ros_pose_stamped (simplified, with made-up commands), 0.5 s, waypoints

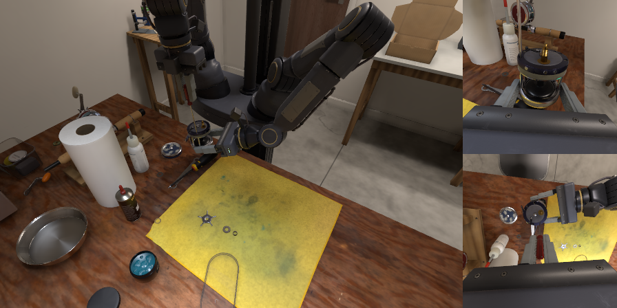R 442 93 248, -3 9 -100, -18 98 10, 11. L 412 99 73, 30 -89 -34, -95 -32 0, 69. Base. Camera 863 514 594, -60 -41 -69, -56 83 0
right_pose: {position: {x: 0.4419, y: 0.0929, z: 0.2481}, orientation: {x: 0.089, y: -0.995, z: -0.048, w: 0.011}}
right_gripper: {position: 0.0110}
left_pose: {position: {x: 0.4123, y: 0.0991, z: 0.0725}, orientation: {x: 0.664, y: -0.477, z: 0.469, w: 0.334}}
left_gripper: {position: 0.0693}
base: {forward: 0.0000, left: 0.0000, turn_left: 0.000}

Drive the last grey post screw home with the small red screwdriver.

right_pose: {position: {x: 0.4450, y: 0.0894, z: 0.2473}, orientation: {x: 0.632, y: -0.773, z: -0.045, w: -0.017}}
right_gripper: {position: 0.0000}
left_pose: {position: {x: 0.4126, y: 0.0992, z: 0.0732}, orientation: {x: 0.663, y: -0.476, z: 0.471, w: 0.336}}
left_gripper: {position: 0.0594}
base: {forward: -0.0002, left: -0.0005, turn_left: 0.000}
